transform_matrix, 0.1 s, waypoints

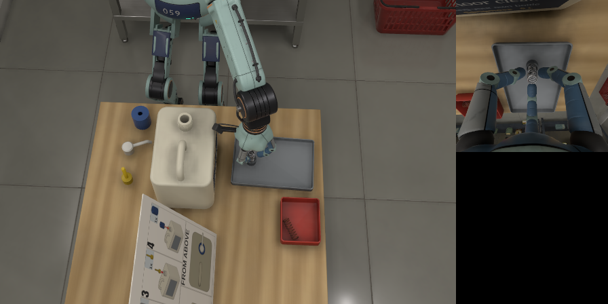R 558 292 59, 0 -1 -100, -88 48 0, 26, tips 0 -21 146, 18 10 146, -18 11 146. Camera 1185 313 1310, -44 -6 -89, -12 99 -1
matrix: -0.480 -0.878 -0.002 0.558 -0.877 0.480 -0.010 0.292 0.009 -0.003 -1.000 0.059; gripper: 0.026; thumb: 0.000 -0.021 0.146; index: 0.018 0.010 0.146; middle: -0.018 0.011 0.146

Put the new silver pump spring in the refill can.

matrix: -0.479 -0.878 -0.002 0.558 -0.878 0.479 -0.010 0.292 0.009 -0.003 -1.000 0.056; gripper: 0.024; thumb: 0.000 -0.020 0.146; middle: -0.017 0.009 0.146
